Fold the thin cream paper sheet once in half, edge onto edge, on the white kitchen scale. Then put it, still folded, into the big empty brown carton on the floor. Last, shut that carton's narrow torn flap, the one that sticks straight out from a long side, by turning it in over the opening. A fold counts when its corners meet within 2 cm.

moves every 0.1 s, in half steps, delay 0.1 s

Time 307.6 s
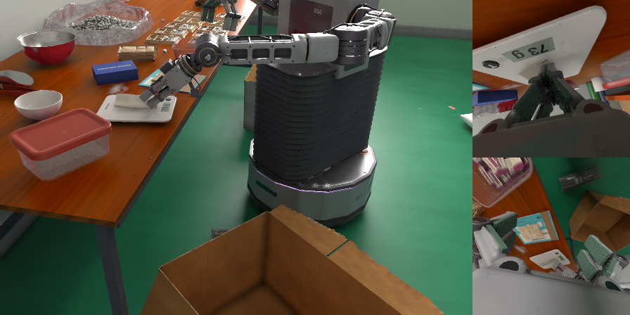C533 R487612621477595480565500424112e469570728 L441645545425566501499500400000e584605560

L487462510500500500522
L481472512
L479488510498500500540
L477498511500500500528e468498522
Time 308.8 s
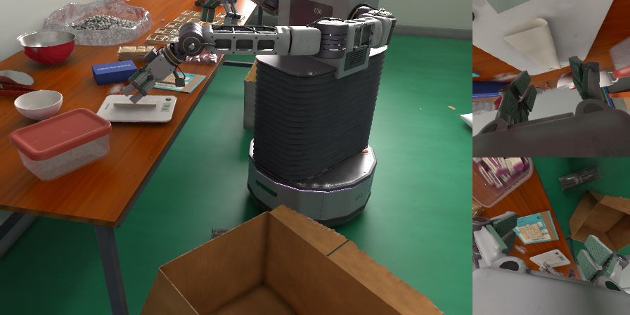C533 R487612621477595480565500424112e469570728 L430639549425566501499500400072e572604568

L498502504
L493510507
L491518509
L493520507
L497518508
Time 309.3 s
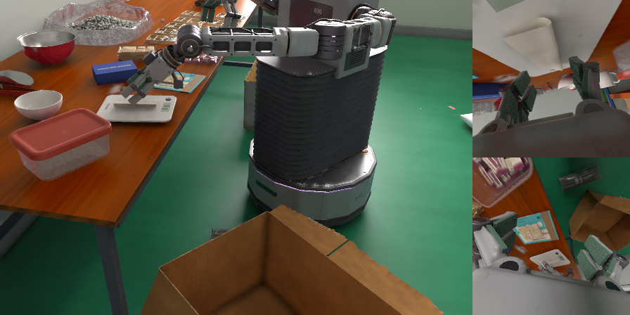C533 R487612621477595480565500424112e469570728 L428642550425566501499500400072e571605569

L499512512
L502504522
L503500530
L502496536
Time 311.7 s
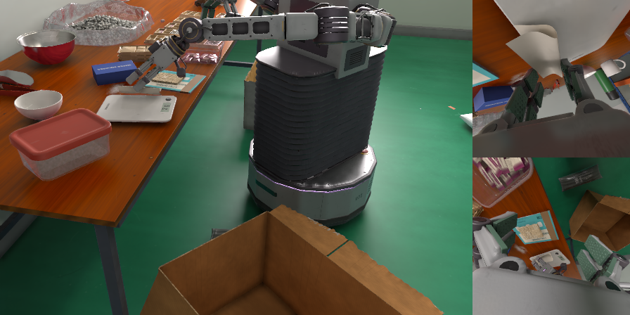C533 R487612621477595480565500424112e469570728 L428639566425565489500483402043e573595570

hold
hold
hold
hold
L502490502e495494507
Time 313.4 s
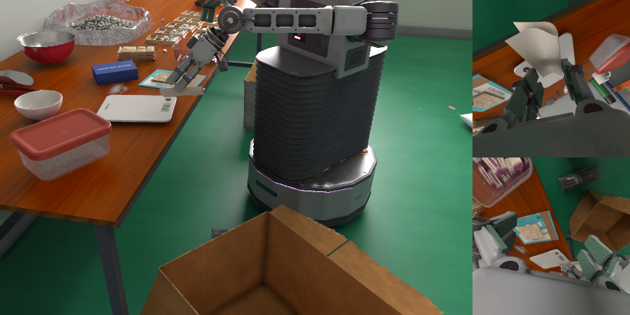C533 R487612621477595480565500424112e469570728 L465632547435575487487473405043e604587556

L595512453492506485500e565506487
L588530462492508485500
L579548469490508485500
L570572476490506483500
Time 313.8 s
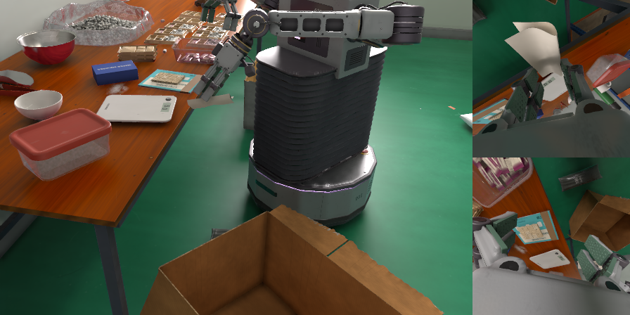C533 R487612621477595480565500424112e469570728 L485635537442580486479469407043e619589553

L562586483492506483500
L559592485492508485500e525524493
L559594485490508485500e526520495
L559592487490506485500e522522496
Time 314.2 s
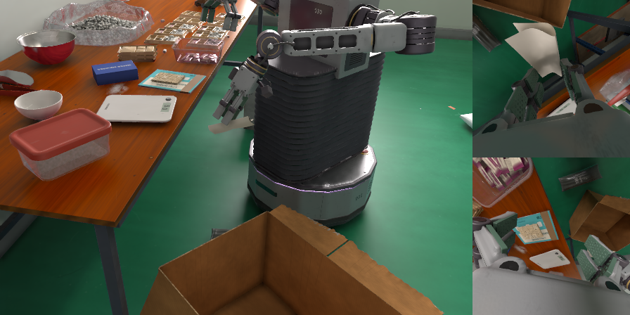C533 R487612621477595480565500424112e469570728 L499653532451585483471466411043e628595551

L559592487492506485500e520526496
L559594487492506487500e518526496
L559594487490506487500
L557592488490508485500
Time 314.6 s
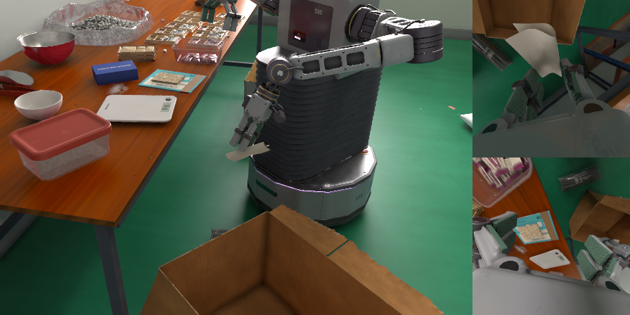C533 R487612621477595480565500424112e469570728 L512674529459589480463464415043e633600550

L557592488492508485500
L559592485492506485500e516542496
L559592487490506487500e510538497
L559592487490506487500
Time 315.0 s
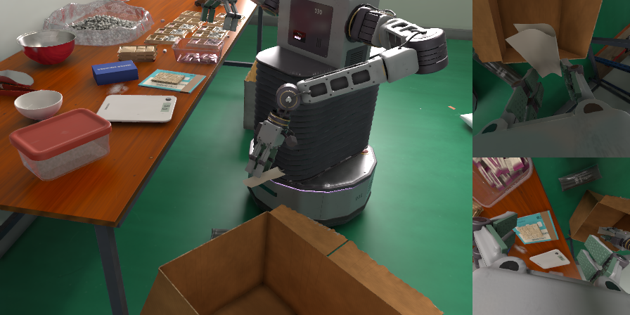C533 R487612621477595480565500424112e469570728 L524694526467591476454463419043e637607549

L555592488490508487500
L546594483492506487500
L536594480493504489500
L518596478495504492500e457528495
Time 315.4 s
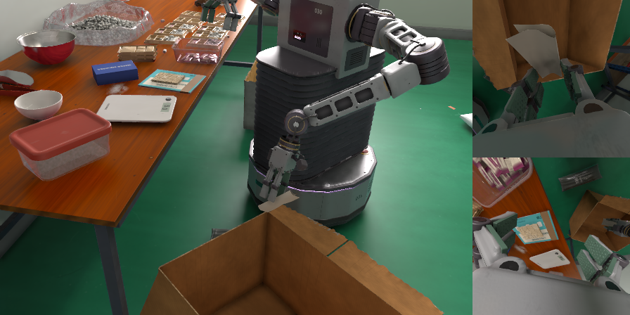C533 R487612621477595480565500424112e469570728 L535715522475593472447463424043e638613549

L501596474498502496500e443534496
L485596472e429544498
L479598470498500500500e424550503
L474600469
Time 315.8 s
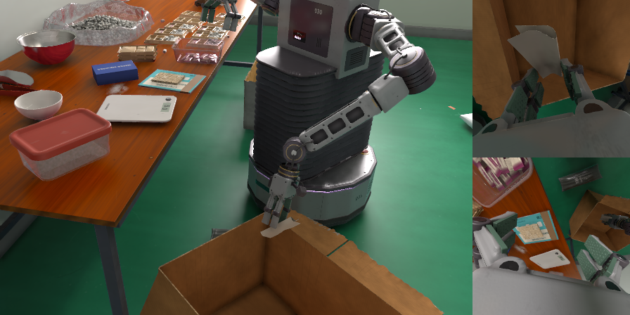C533 R487612621477595480565500424112e469570728 L536736516478593471444463426043e627620548

L474598467
L474594469
L477588470
L479580474
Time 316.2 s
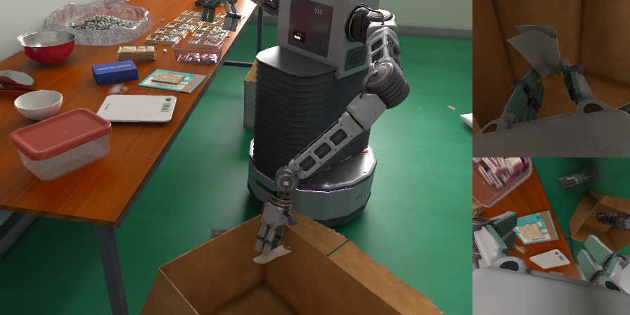C533 R487612621477595480565500424112e469570728 L531758509478593470444463426043e612634551

L481572476e440574539
L482560480
L484548484
L490534487
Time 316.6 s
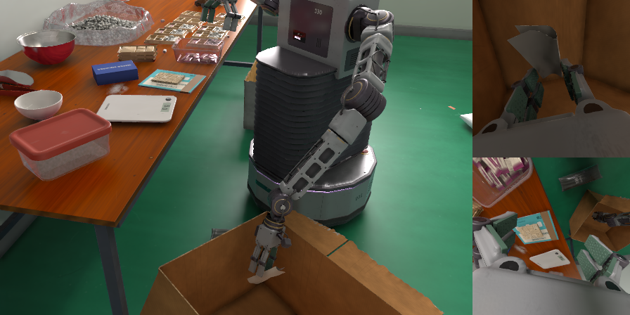C533 R487612621477595480565500424112e469570728 L527775504478593470443463426043e600649559

L495518492
L498506496
hold
hold
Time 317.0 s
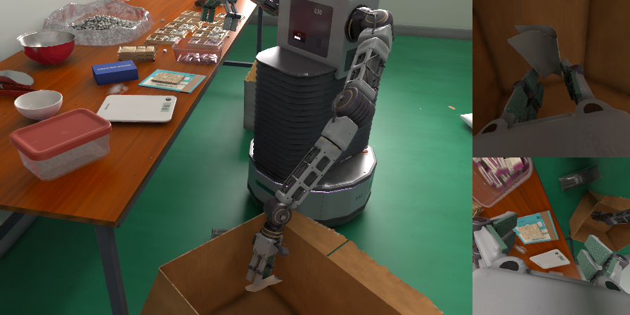C533 R487612621477595480565500424112e469570728 L526781502478593470444463426043e596657564

L500494502
hold
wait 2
L498494502
hold
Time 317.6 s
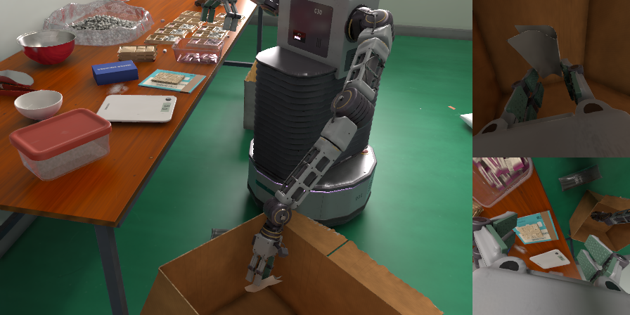C533 R487612621477595480565500424112e469570728 L525781502478593470444462426043e596658564

L500494504
hold
hold
L500494502500500500509
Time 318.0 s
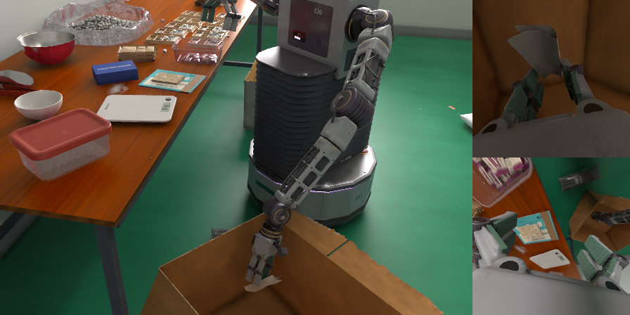C533 R487612621477595480565500424112e469570728 L525781502478593470444462426043e596658564

hold
hold
hold
L502496502500500500512
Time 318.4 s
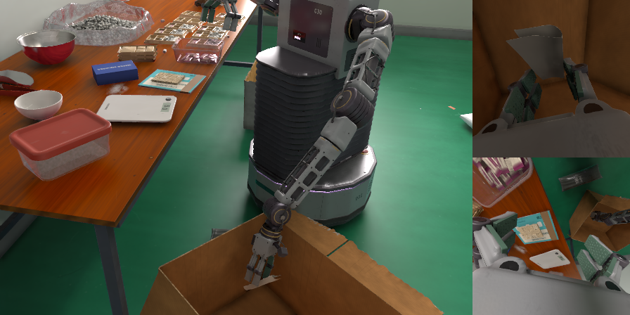C533 R487612621477595480565500424112e469570728 L525781502478593470444463426052e596658564

hold
hold
hold
L500494502500500500511
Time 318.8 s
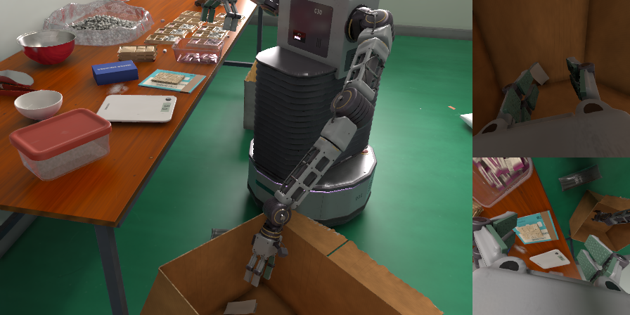C533 R487612621477595480565500424112e469570728 L525781502478593470444463426064e596658564

hold
hold
hold
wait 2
L503484506
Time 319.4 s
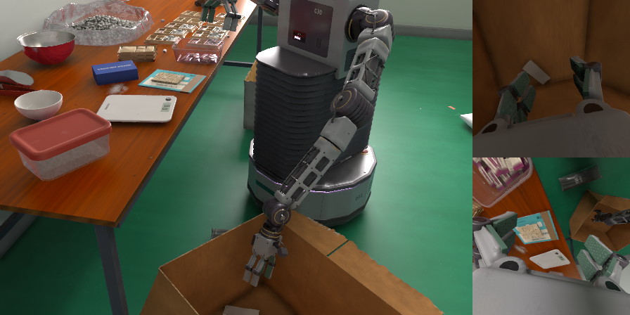C533 R487612621477595480565500424112e469570728 L525781502478593470444463426075e596658565

L505470509
L512450513
L514438521
L517426524
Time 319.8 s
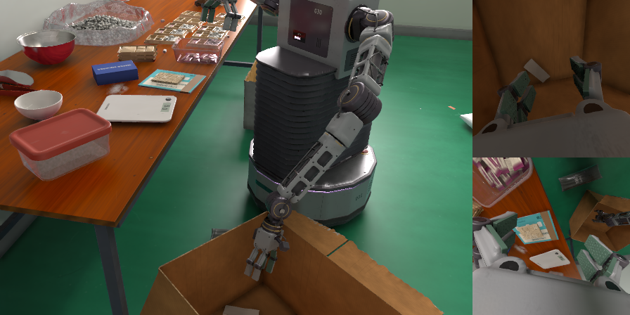C533 R487612621477595480565500424112e469570728 L527774504477593470444462426075e600651560

L517418526
L519410526
L521402530e570446476
L524398532500500500500e583458483
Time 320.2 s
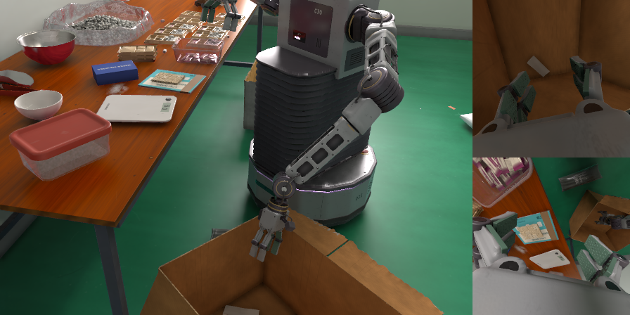C533 R487612621477595480565500424112e469570728 L530757509477593470444462426075e611636552

L528400531498500500500
L536410534496500500500
L551428539490500501500
L567450541484498502500
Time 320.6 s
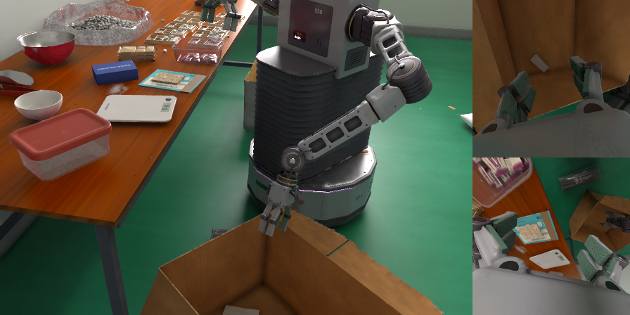C533 R487612621477595480565500424112e469570728 L537738516476592467445460427075e629627549

L579472541478498502500
L583486541474498505500
L587494542472498505500
L589494542472498505500
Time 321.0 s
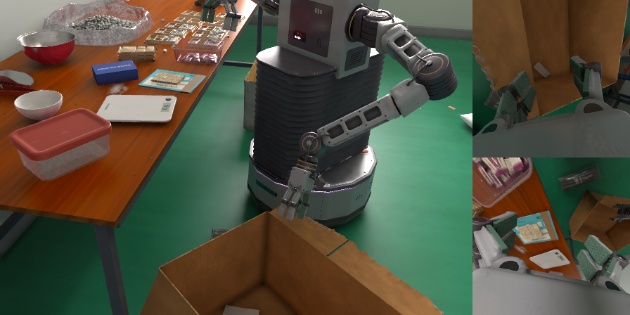C533 R487612621477595480565500424112e469570728 L553733524474584453447447434075e648625551

L594496544470498505500e567504525
L594498544468498506500e555504524
L581512539468498506500
L564532529468498506500
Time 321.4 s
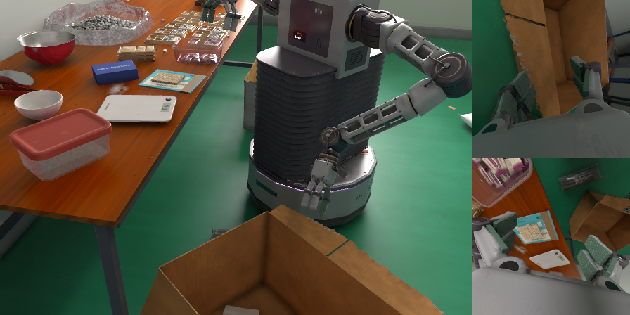C533 R487612621477595480565500424112e469570728 L572732533471571435451431447075e663626556

L540550518470498505500
L521558508474498505500
L506550503482498504500
L500536502488498503500
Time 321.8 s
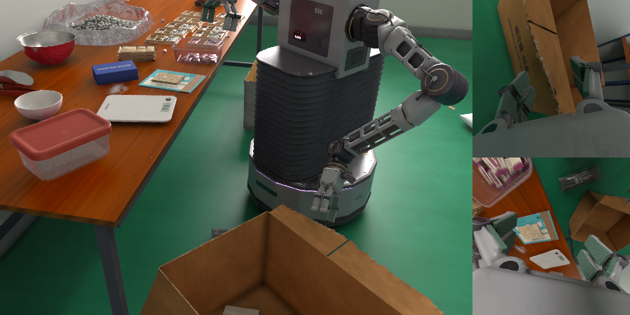C533 R487612621477595480565500424112e469570728 L580743536469555423454420461075e658633555

L500518502
L502506502498500498500
L500496500
L500496500
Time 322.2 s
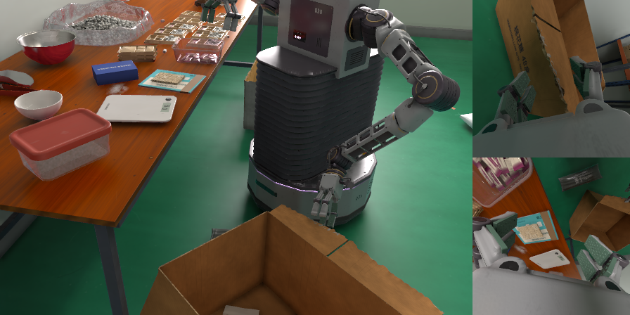C533 R487612621477595480565500424112e469570728 L580747536469552420455418464075e653638555

hold
hold
hold
L500498500
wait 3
L500498496
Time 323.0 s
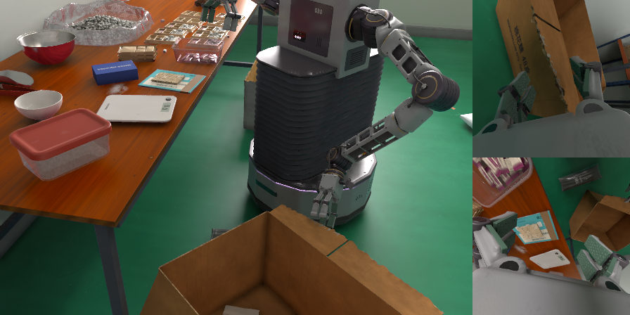C533 R487612621477595480565500424112e469570728 L579747536469552421455418464075e653638555

L499502490e502510504
L494510479e505516506
L488518469500500500491
L484518464
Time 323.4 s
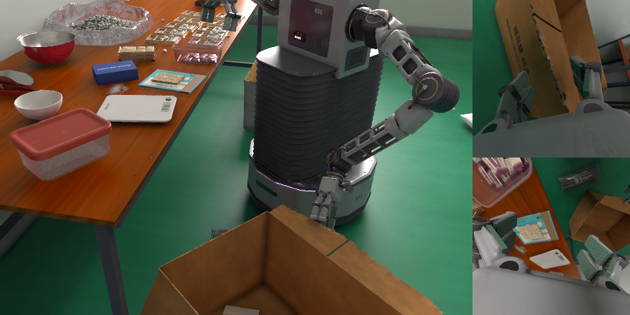C533 R487612621477595480565500424112e469570728 L579749532469552420455418464075e653639555

L484512468500500500476
L487502477
L488492487500500500476
L491486493
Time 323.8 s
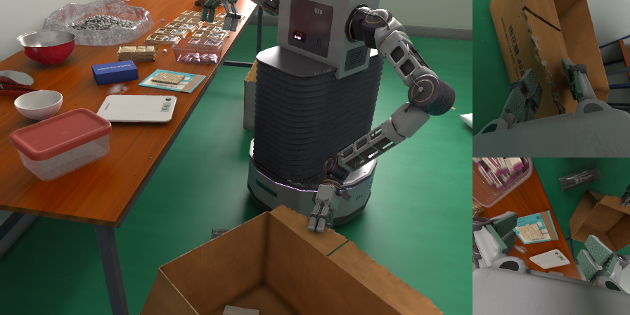C533 R487612621477595480565500424112e469570728 L575752526469552420455418464047e651641555

L491482495500500500481
L491478493
L489474491500500500490
L489474491500502498490
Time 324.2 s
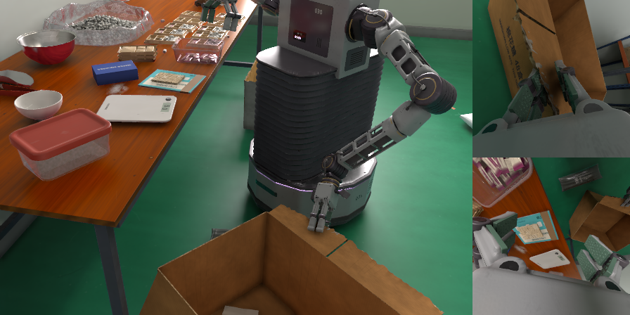C533 R487612621477595480565500424112e469570728 L574748525469552420456418464023e651640555

L489472491502502498490
L490474487505502493500
L492476483509502487496
L494474481514502478500
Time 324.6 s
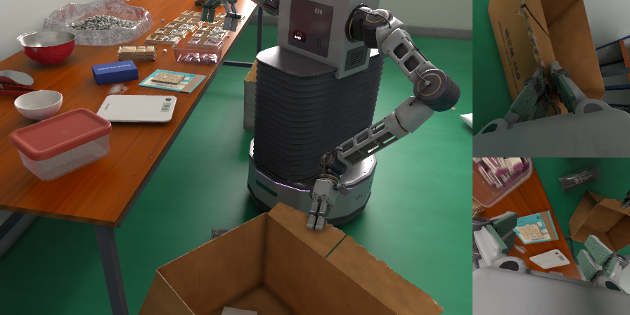C533 R487612621477595480565500424112e469570728 L572744522471555422453420462010e653637555

L496476480519500474500
L494478483523500471500e491470491
L490480487525500469500
L487482487527500469500
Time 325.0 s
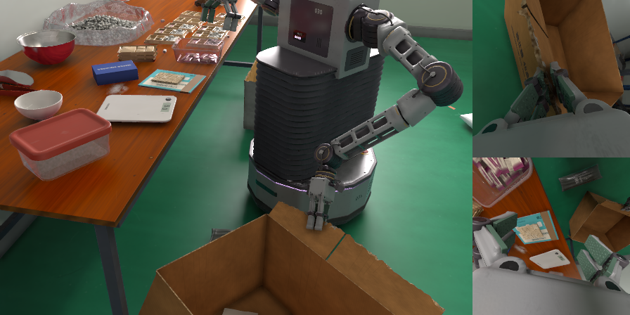C533 R487612621477595480565500424112e469570728 L570740519482570431440437451009e654632554

L487486487527500469500
L485488490525500469500
L485490490524502467500
L485492490526502467500
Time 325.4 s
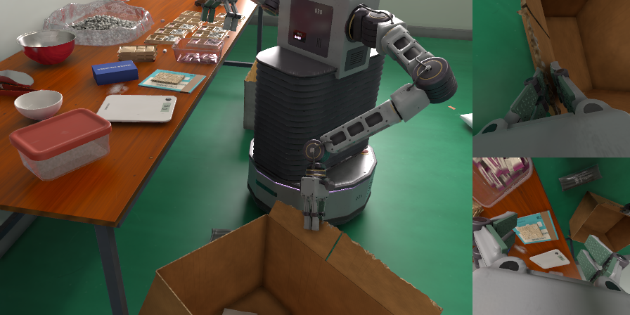C533 R487612621477595480565500424112e469570728 L568737516500583445429461442010e648628551

L485496490526500467500
L485500490527500469500
L487502489527502469500
L487504489526502467500
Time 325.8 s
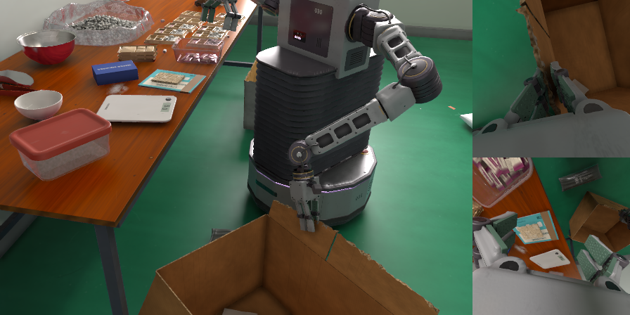C533 R487612621477595480565500424112e469570728 L564736514519590461423489437011e637627549

L489506489526502467500e411512500
L489510491526502467500
L491512491526500467500
L491514493526500467500
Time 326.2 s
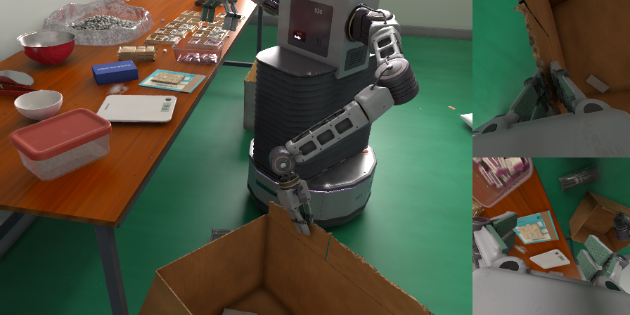C533 R487612621477595480565500424112e469570728 L560735510539589477424518438011e620628549

L493514495525502469500
L496514496521502473500
L498512498519502476500
L500510498516502480500
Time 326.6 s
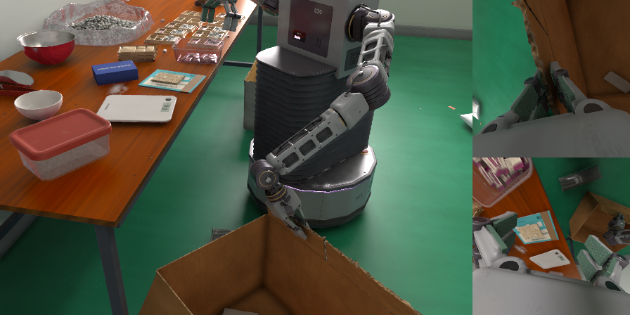C533 R487612621477595480565500424112e469570728 L557737508556582492430542442010e602636554

L500508500512502485500
L502504502509502489500
hold
hold
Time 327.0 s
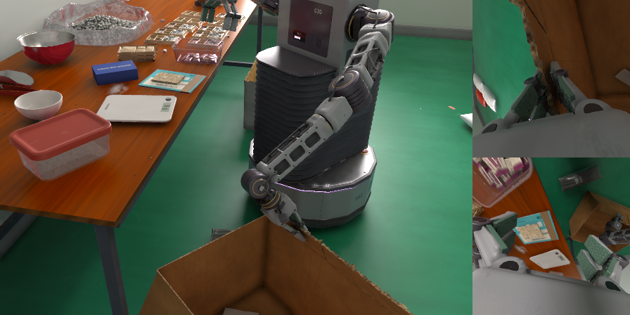C533 R487612621477595480565500424112e469570728 L556738507563577498434552446010e591642560

L504500504498502500505
L504496502496502504518
L502490496491500509500
L497484490487500513520
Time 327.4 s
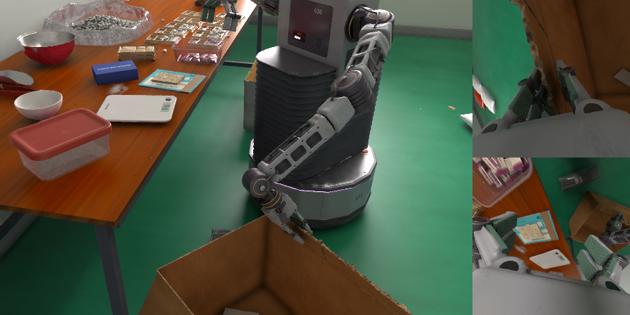C533 R487612621477595480565500424112e469570728 L557738507562579495432550446028e593641559

L494480487482502520500e539464473
L492476481479502525528
L492474479477500529500
L489476475477500531524
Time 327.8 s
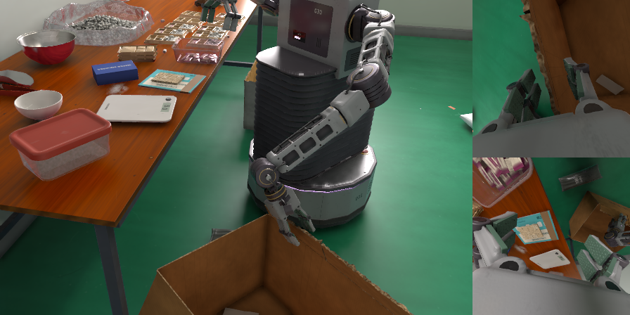C533 R487612621477595480565500424112e469570728 L555735504549586484426531441062e602634553

L489478473477500531500
L487482473479500529512
L483486474481500524500
L477494476482500520500
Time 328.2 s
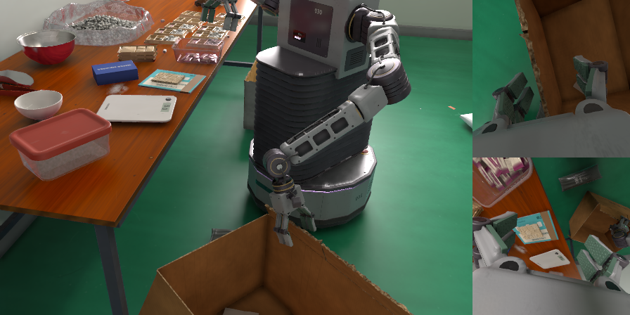C533 R487612621477595480565500424112e469570728 L552731498529591470422505438084e615628550

L473504479486500518500
L473514479486500518500
L475520479486500518500
L478526482484500518500
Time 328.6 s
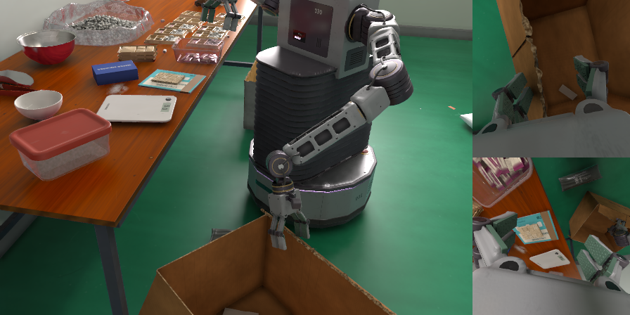C533 R487612621477595480565500424112e469570728 L547733493518590460422488438085e617629549

L485530488484500520500e496514502
L489532491484500520500
L494530497486500518500
L498528500487500513500
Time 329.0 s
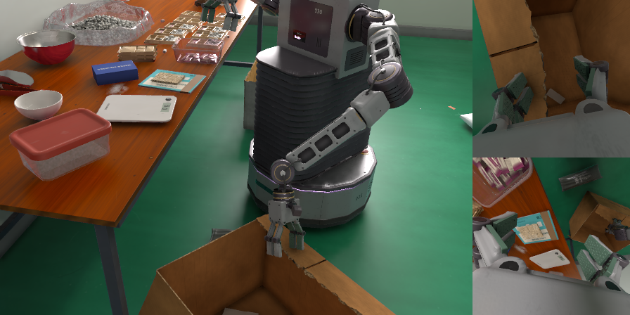C533 R487612621477595480565500424112e469570728 L544740490506587451425471440085e617631550

L500520502491502511500
L500518502493502507500
L502516500494500505500
hold
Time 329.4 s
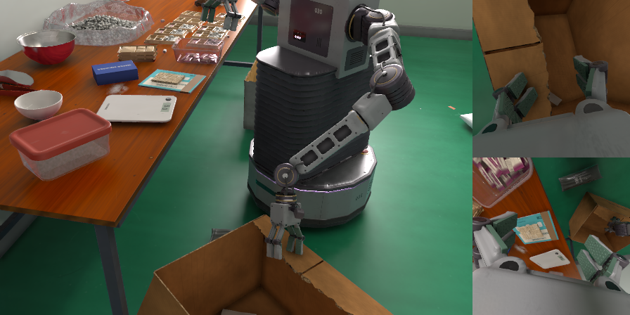C533 R487612621477595480565500424112e469570728 L544743491501585447427464442083e618633550

hold
hold
L501494506
L501482512
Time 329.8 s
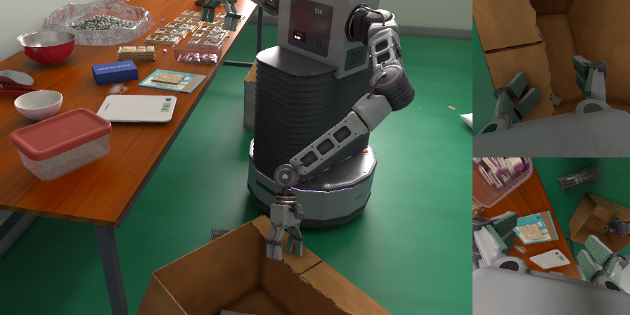C533 R487612621477595480565500424112e469570728 L544744491500584446427463442082e618634550

L501460526
L502438536
L501420548e531460492
L500414554
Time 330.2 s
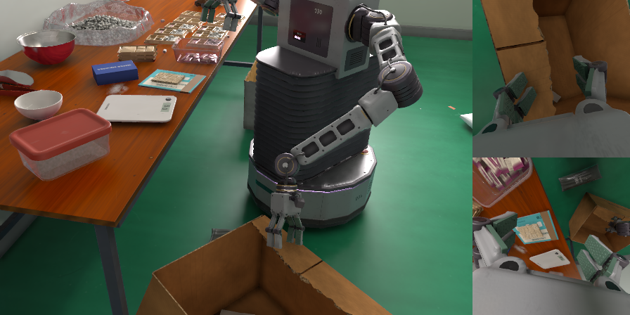C533 R487612621477595480565500424112e469570728 L544735497499584446427462443083e623630549

L500418550
L501430542
L501450530
L502468520
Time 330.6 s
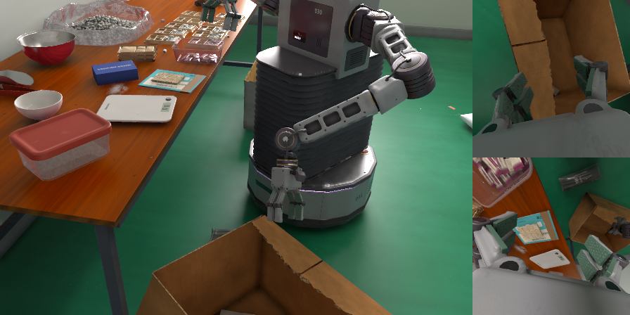C533 R487612621477595480565500424112e469570728 L544720506499584445428462443084e631623548

L501482510
hold
hold
hold
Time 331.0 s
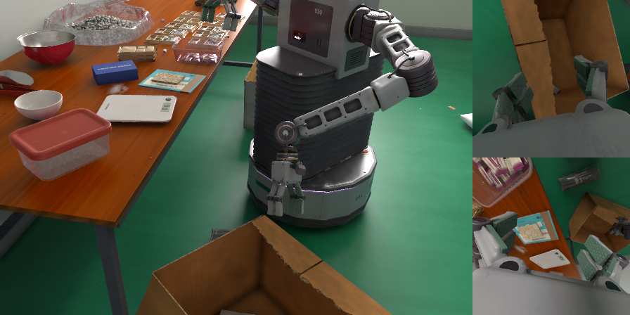C533 R487612621477595480565500424112e469570728 L544717508500584446427462442084e633622548

hold
hold
hold
hold
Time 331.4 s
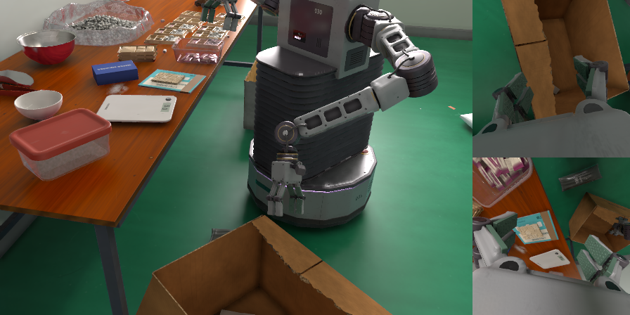C533 R487612621477595480565500424112e469570728 L544717508500584446427462442084e633622548

hold
hold
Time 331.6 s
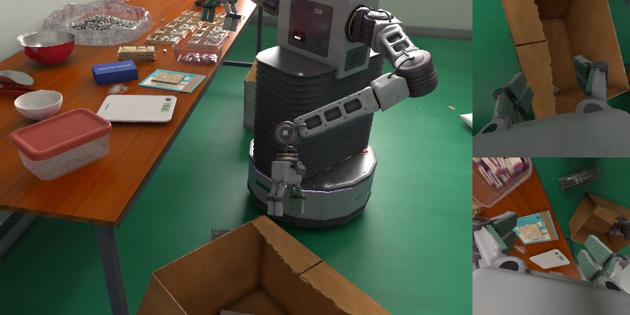C533 R487612621477595480565500424112e469570728 L544717508500584446427462442084e633622548

hold
hold
hold
hold
hold
hold
hold
L500496502
hold
hold
hold
hold
hold
L500496502
done
